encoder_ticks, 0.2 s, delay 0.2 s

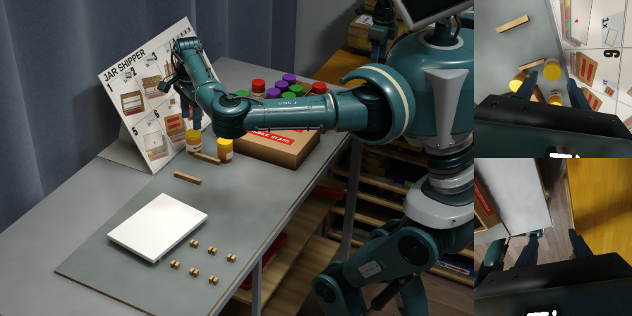R joints 120 66 -121 120 -81 82 35, 383 -290 125, 0 0 -100, 26 -96 0, 60. L joints 87 53 -82 80 87 -94 -78, 530 348 116, 1 -1 -100, 97 -25 1, 58. Torso joints 354. Base. Camera -711 1377 1120, 59 -57 -58, -70 -72 0
3416,2800,677,3414,1125,2982,2444,60,3034,2652,1114,2957,3042,976,1162,58,354,0,0,2048

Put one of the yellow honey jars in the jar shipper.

3416,2800,677,3414,1125,2982,2444,60,3024,2651,1113,2958,3036,986,1165,58,354,0,0,2048
